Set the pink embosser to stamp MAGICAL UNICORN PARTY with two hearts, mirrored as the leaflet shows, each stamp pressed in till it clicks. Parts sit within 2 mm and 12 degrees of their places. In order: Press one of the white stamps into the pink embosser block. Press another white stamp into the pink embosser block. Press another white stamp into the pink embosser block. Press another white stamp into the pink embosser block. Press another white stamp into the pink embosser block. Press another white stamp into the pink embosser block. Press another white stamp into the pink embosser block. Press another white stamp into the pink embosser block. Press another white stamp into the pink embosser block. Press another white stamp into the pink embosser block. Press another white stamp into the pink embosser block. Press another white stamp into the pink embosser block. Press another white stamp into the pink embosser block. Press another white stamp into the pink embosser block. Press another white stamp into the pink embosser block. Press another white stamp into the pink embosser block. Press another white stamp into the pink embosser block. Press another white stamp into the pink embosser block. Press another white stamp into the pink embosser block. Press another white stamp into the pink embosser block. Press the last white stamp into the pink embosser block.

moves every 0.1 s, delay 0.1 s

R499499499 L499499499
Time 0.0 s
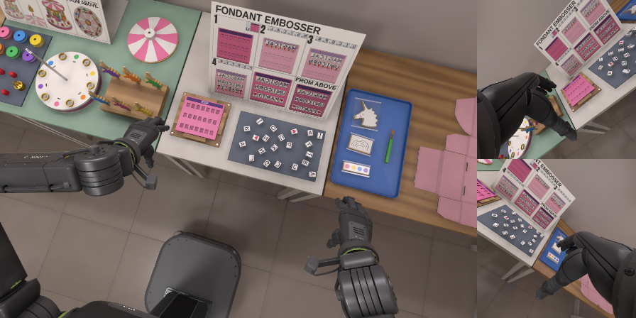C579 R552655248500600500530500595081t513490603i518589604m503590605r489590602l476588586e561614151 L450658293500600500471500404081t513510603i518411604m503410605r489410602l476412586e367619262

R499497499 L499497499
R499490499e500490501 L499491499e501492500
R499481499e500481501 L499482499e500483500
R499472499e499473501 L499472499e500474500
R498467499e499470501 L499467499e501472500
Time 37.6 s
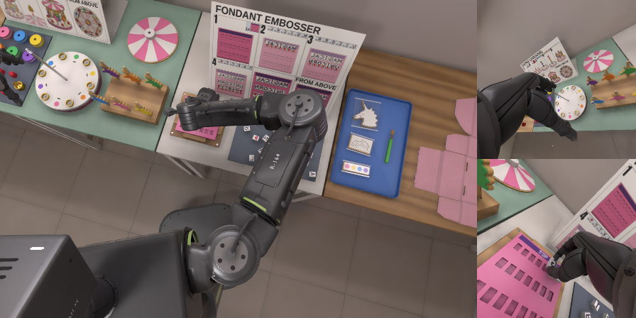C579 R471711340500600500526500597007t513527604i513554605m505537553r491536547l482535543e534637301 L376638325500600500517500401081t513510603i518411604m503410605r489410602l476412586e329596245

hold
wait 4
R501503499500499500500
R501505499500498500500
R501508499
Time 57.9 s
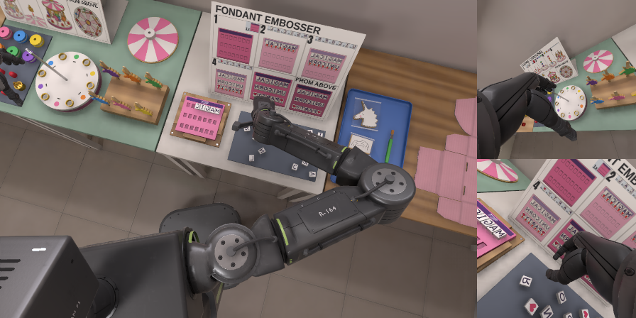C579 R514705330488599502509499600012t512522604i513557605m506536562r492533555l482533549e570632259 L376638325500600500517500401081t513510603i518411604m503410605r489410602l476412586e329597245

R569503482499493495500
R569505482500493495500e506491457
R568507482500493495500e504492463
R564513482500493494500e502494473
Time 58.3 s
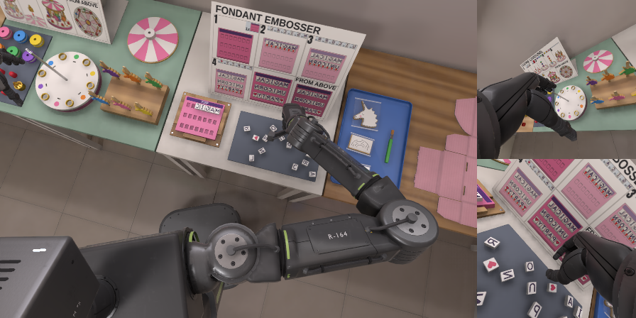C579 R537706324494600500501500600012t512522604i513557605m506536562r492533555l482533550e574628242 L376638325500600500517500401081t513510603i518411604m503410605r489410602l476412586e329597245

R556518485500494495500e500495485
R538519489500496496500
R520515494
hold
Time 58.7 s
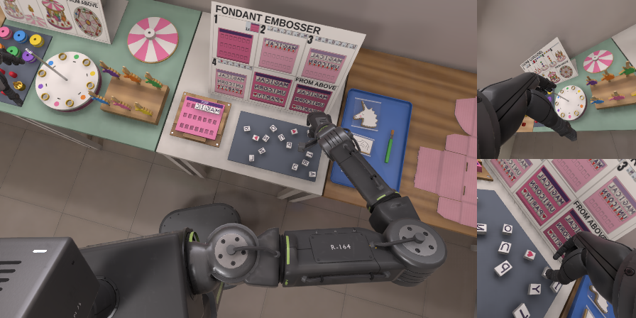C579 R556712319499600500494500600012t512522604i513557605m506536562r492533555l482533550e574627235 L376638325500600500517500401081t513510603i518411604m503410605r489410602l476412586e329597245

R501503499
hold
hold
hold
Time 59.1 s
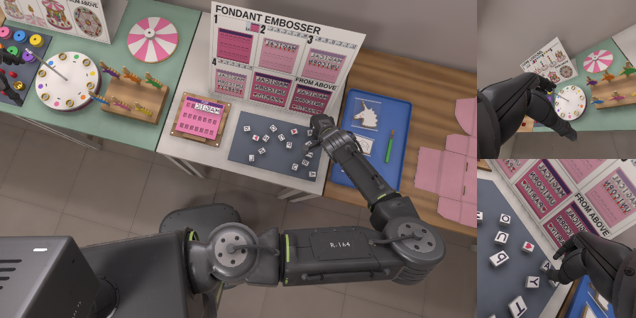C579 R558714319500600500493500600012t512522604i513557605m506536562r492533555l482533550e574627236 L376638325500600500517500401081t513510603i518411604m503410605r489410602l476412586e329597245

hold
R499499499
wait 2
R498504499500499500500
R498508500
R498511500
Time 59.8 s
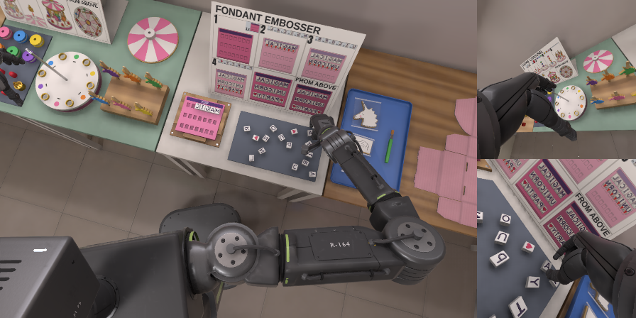C579 R558715319500600500493500600012t512522604i513557605m506536562r492533555l482533550e574627236 L376638325500600500517500401081t513510603i518411604m503410605r489410602l476412586e329597245

R499511499
R500508499
R500505499
R499502499
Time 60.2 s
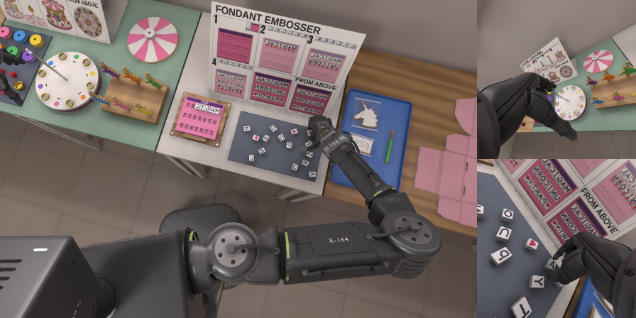C579 R558718319500600500492500600012t512522604i513557605m506536562r492533555l482533550e574628239 L376638325500600500517500401081t513510603i518411604m503410605r489410602l476412586e329597245

hold
R499500499
hold
hold
Rt500504500i500496500
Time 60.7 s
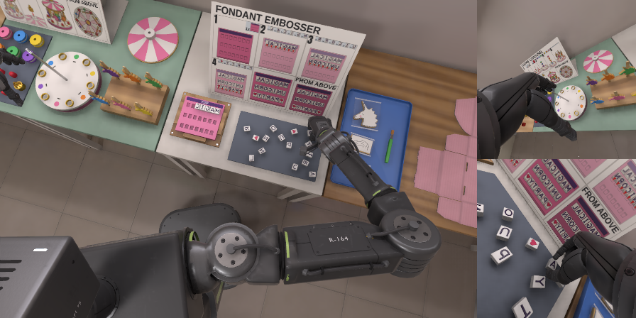C579 R558719319500600500492500600012t512522604i513557605m506536562r492533555l482533550e574629239 L376638325500600500517500401081t513510603i518411604m503410605r489410602l476412586e329597245

hold
hold
Rt501500500i500499500
Rt501505499i501495499m500500499
Rt501510497i501490497m500500498r500500498l500500498
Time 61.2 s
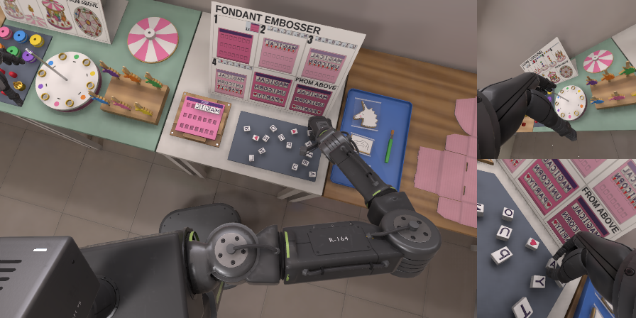C579 R558719319500600500492500600009t512524604i513555605m506536562r492533555l482533550e574629239 L376638325500600500517500401081t513510603i518411604m503410605r489410602l476412586e329597245

Rt501513496i502488496m500500497l501500498
Rm500500497r500500497
R499497499i502488496m500500497l501501498
R499495499m500500497r500500498
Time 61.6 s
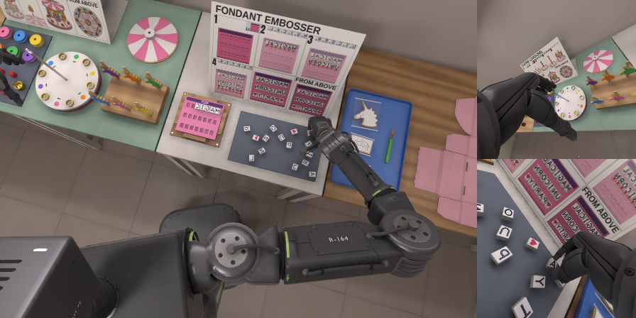C579 R558719319500600500492500600007t513526604i513553605m506536559r492533553l483533548e574629239 L376638325500600500517500401081t513510603i518411604m503410605r489410602l476412586e329597245

R499489499r500500498l500500498
R498481499m500500497r500500498l500500498
R487474502501501500500
R469470506501503500500m500500498r500500498l500500498
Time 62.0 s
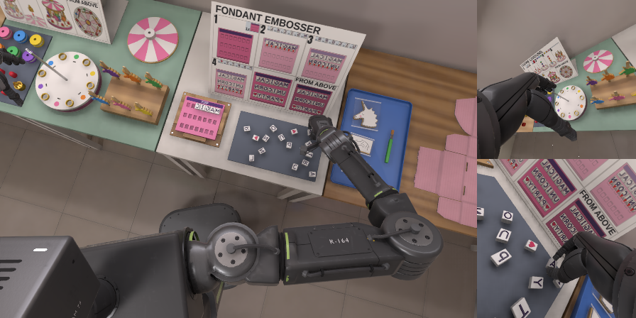C579 R558716319500600500492500600007t513526604i513553605m506536556r492533551l482533546e574628238 L376638325500600500517500401081t513510603i518411604m503410605r489410602l476412586e329597245

R451471511500504500500
R440477514500505500500m500501498r500501498l500501498
R435482516500506500500
R433487517500507500500
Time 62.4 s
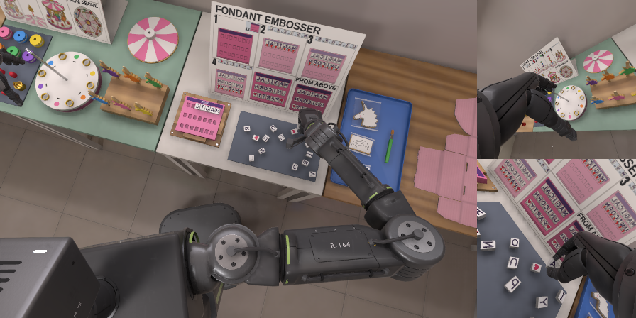C579 R542707323500600500497500600007t513526604i513553605m506537553r492534548l482534543e574629241 L376638325500600500517500401081t513510603i518411604m503410605r489410602l476412586e329597245

R432490516500507500500
R431493516500506500500r500501499l500501500
R431494516501506500500e480509564
R431496516501506501500e473508567
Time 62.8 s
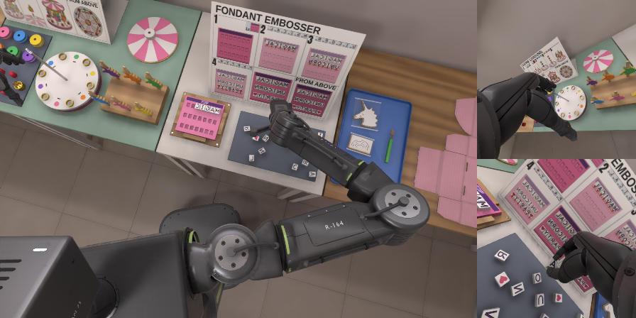C579 R520704328500600500505500600007t513526604i513553605m506537553r492535548l482535543e570632259 L376638325500600500517500401081t513510603i518411604m503410605r489410602l476412586e329597245

R431497516501506500500
R432498516500507500500
R432500516500507500500
R431501515500507500500e448510561
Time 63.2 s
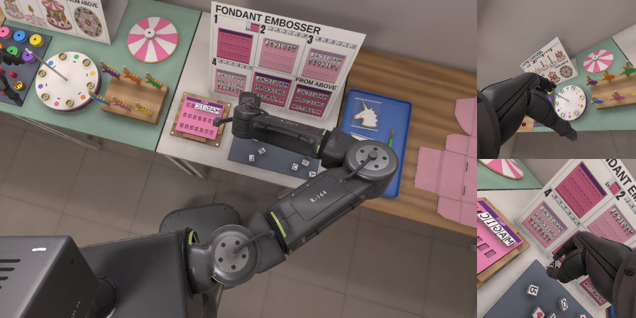C579 R500703333500600500511500599007t513526604i513553605m506537553r492535547l482535543e561634276 L376638325500600500517500401081t513510603i518411604m503410605r489410602l476412586e329597245

R431504515500506500500e440503559
R431505515500506500500e434492556
R435507515501506500500e429485550
R441510514501506500500e430483541
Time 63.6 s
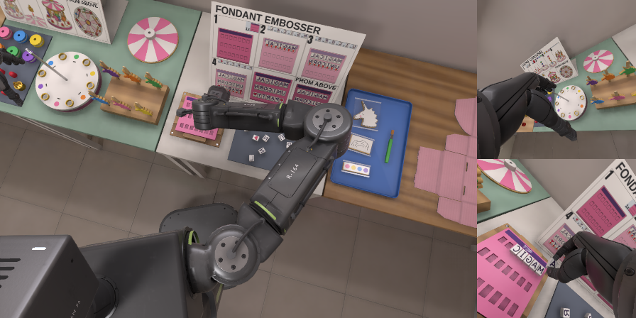C579 R474705339500600499520501598007t513526604i513553605m506537553r492535547l482535543e536634300 L376638325500600500517500401081t513510603i518411604m503410605r489410602l476412586e329597245

R453513511e438486530
R468515507501503500500e454491519
R484514503e472496510
R494511501e484499505
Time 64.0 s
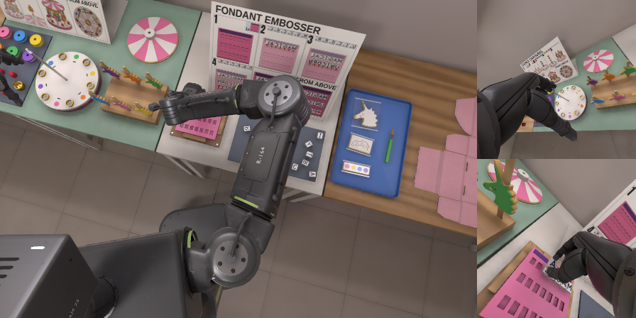C579 R460709342501600500524500597007t513526604i513553605m506537553r492535547l482535543e521631307 L376638325500600500517500401081t513510603i518411604m503410605r489410602l476412586e329597245

R499507500
hold
R501501499
hold
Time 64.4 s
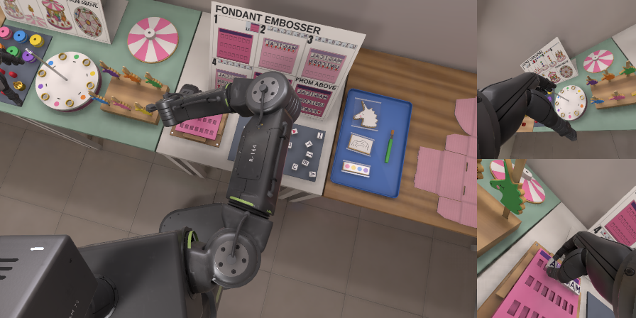C579 R458712343500600501525499597007t513526604i513553605m506537553r492535547l482535543e517631308 L376638325500600500517500401081t513510603i518411604m503410605r489410602l476412586e329596245

hold
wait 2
R502499498
hold
hold
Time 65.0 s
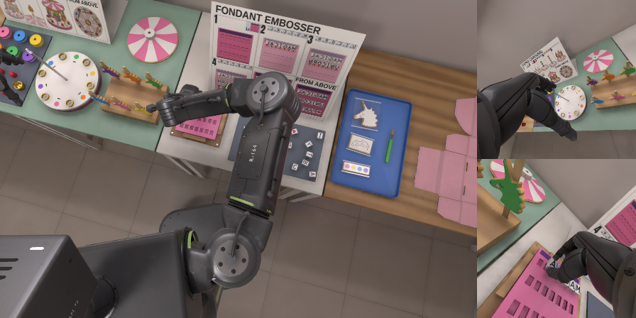C579 R458712343500600501525499597007t513526604i513553605m506537553r492535547l482535543e518631308 L376638325500600500517500401081t513510603i518411604m503410605r489410602l476412586e329596245

hold
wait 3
Rt500512497r499501500
hold
hold
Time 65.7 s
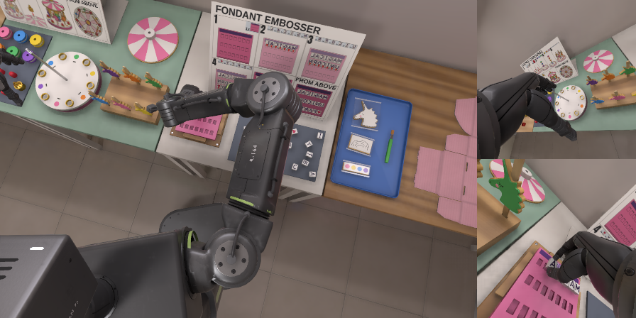C579 R458712343500600501525499597007t512526604i513553605m506537553r491536547l482535543e518631308 L376638325500600500517500401081t513510603i518411604m503410605r489410602l476412586e329596245

R501502500499500501500
R502505501
R502508501
R502509500
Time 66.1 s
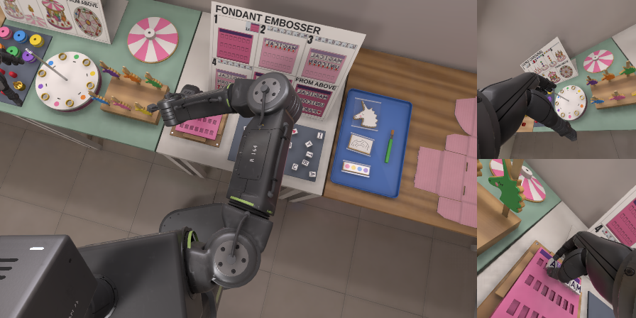C579 R459713343500600500525500597007t512526604i513553605m506537553r491536547l482535543e518631308 L376638325500600500517500401081t513510603i518411604m503410605r489410602l476412586e329596245

R501509499
R500508499
R500506499
R500505499
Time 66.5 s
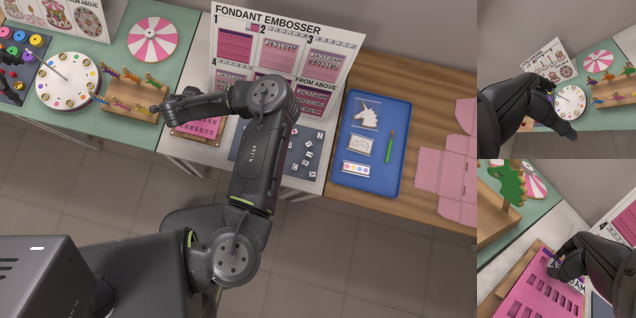C579 R459716343500600500525501597007t512526604i513553605m506537553r491536547l482535543e518633308 L376638325500600500517500401081t513510603i518411604m503410605r489410602l476412586e329596245

R501503499
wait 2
R501501499t501506498i501494498
R501500499t500501500i500500501
Rt500499500i500501500
R501498499t500498500i500501500
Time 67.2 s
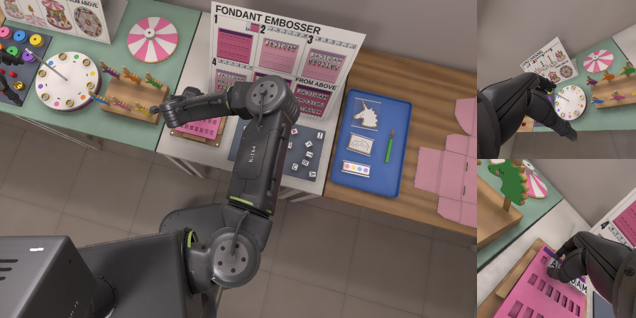C579 R459716343500600500525500597009t511525604i513555606m506537553r491536547l482535543e518634308 L376638325500600500517500401081t513510603i518411604m503410605r489410602l476412586e329596245

R501496499i500501499
R502491499
R509483497500499501500
R519477495501498502500t500499500m500500501r500500501l500500501
R537476490501497504500t501499500m500499505l500498502e544481484
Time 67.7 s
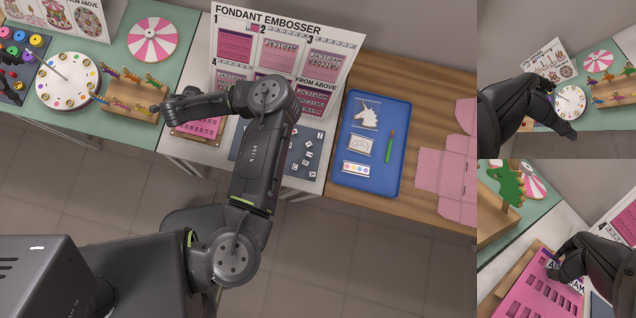C579 R459714343499600500525501597011t511523604i513556605m506537553r491536547l482535543e519633308 L376638325500600500517500401081t513510603i518411604m503410605r489410602l476412586e329596245

R552480485501495506500i500501501r500498505l501497503
R562486477501494507500t501499501m500500505r500499504l500499503
R564491470501493508500m500500502r500499502l500500502e578502446
R561495461501493508500m500500502r500500502l500500501e575509434
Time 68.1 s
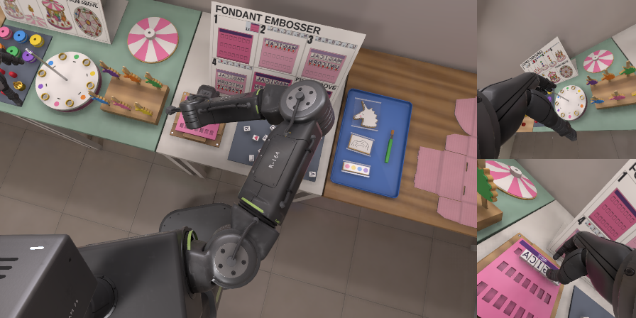C579 R473707339494600501520500598012t512522604i513557605m506536557r491534551l482533546e537627300 L376638325500600500517500401081t513510603i518411604m503410605r489410602l476412586e329597245

R556498455501493508500m500500502l501500501e568515425
R549500448501494508500l501500501
R544503443501494507500m499500502r500500502l501500501
R538505439501494507500l500500501
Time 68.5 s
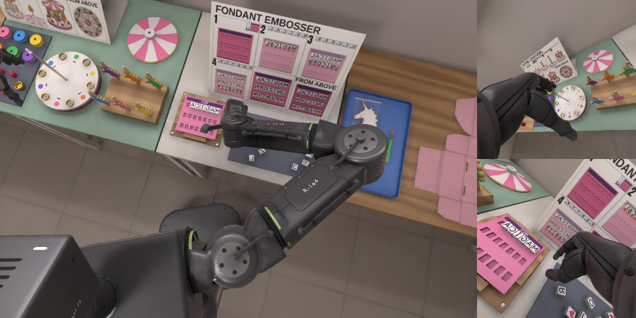C579 R493706326484599501512501599012t512522605i513557606m506536560r491534553l482533547e561631277 L376638325500600500517500401081t513510603i518411604m503410605r489410602l476412586e329597245

R534508438501494506500m500500502r500500502l500500501
R529513441500495506500l500500501
R525517447500496505500l500500501e512492440
R516518463e505492467
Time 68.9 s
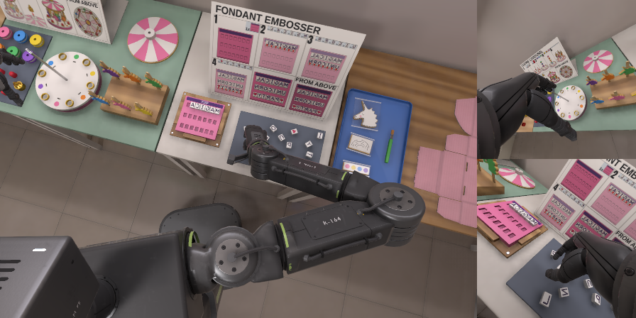C579 R505709306477597501506500600012t512522605i513557606m505536562r491534555l482533549e572632249 L376638325500600500517500401081t513510603i518411604m503410605r489410602l476412586e329597245

R509515480499498502500l501500501e501495490
hold
hold
R500501499500500500500
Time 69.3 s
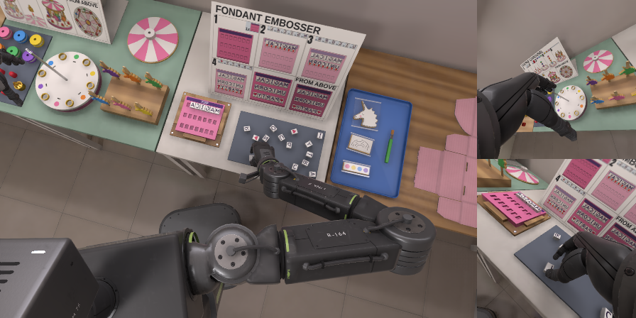C579 R509714297474597500503501600012t512522605i513557606m506536562r491534555l482533550e574630241 L376638325500600500517500401081t513510603i518411604m503410605r489410602l476412586e329597245

hold
hold
hold
R500504500
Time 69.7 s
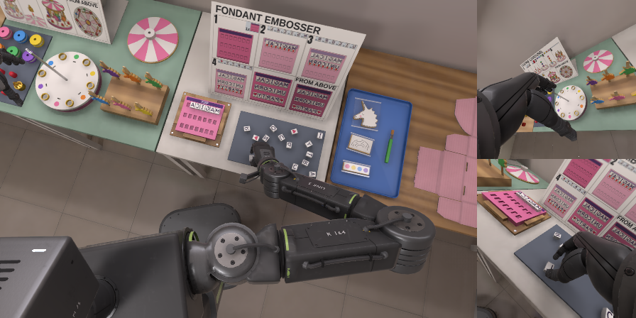C579 R509714297474596500503501600012t512522605i513557606m506536562r491534555l482533550e574630241 L376638325500600500517500401081t513510603i518411604m503410605r489410602l476412586e329597245

R500509500
R500512499501499499500
R500512499
R500508499
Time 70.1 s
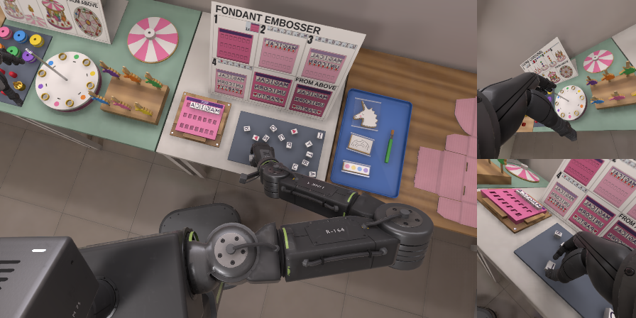C579 R509717297474597500502500600012t512522605i513557606m506536562r491534555l482533550e573631244 L376638325500600500517500401081t513510603i518411604m503410605r489410602l476412586e329597245

R500505499500500500500
hold
R500501499
hold
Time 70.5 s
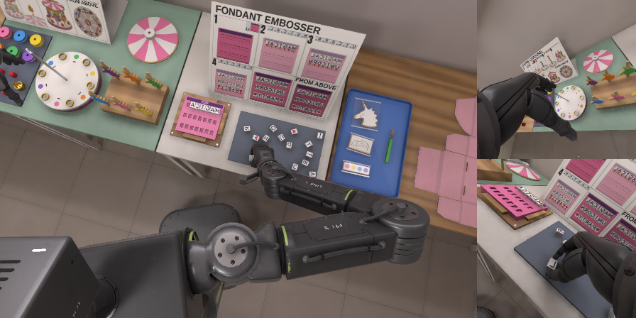C579 R509719297474597501502500600012t512522605i513557606m506536562r491534555l482533550e573632245 L376638325500600500517500401081t513510603i518411604m503410605r489410602l476412586e329597245

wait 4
R499499499
R498499499
hold
hold
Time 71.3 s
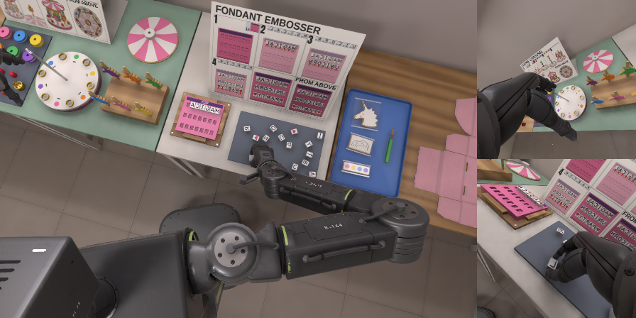C579 R509719297474597500502500600012t512522605i513557606m506536562r491534555l482533550e573632245 L376638325500600500517500401081t513510603i518411604m503410605r489410602l476412586e329597245

hold
Rt500505500i500496500
Rt500507500i500494500
Ri500494500
R500500500t500504499i500497499
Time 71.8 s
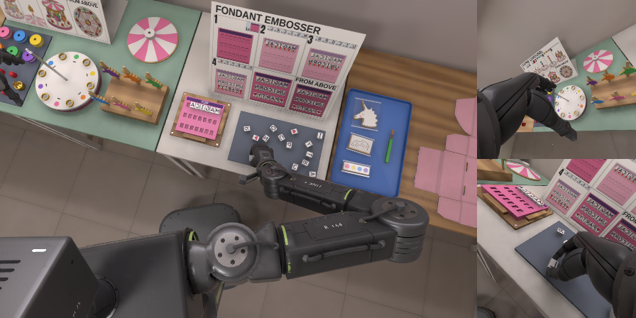C579 R509719297474597500502500600008t512525605i513555606m506536562r491534555l482533550e573632245 L376638325500600500517500401081t513510603i518411604m503410605r489410602l476412586e329597245

Rt501508497i501492497m500500499r500500499l500500499
Rt501513495i502487495m500500497r500500497l500500498
R500499499t502515495i503486495
R500496499m500500497l501500498
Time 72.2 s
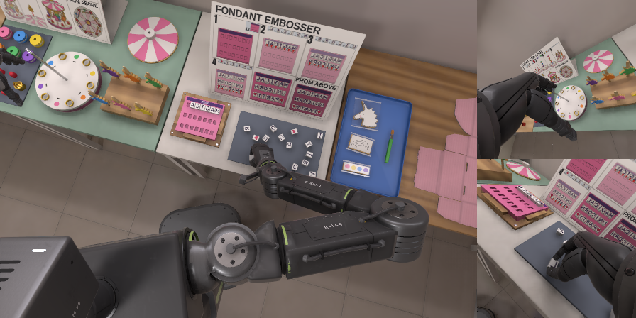C579 R509719298474597500502500600007t512526605i513553605m506536560r491534554l482533548e573632245 L376638325500600500517500401081t513510603i518411604m503410605r489410602l476412586e329597245

R500493499i502487496m500500497r500500498l501500498
R499486499r500500498
R497479503m500500497r500500498l500500498
R490473516500502500500
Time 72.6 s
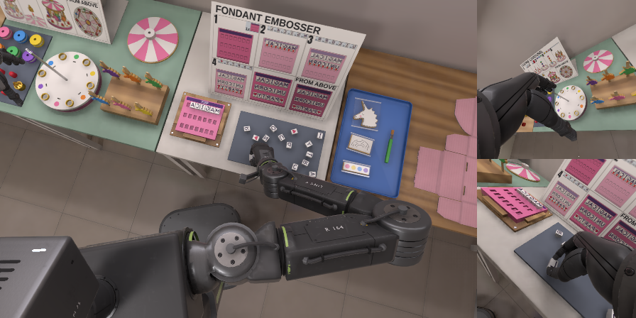C579 R509716298474597500502500600007t512526604i513553605m506537557r491534551l483533546e573631244 L376638325500600500517500401081t513510603i518411604m503410605r489410602l476412586e329597245

R482470532500503500500m500500497r500500498l500500498
R474473546500504500500
R469479553500505500500
R465484555500505500500m500501499r500501498l500501499
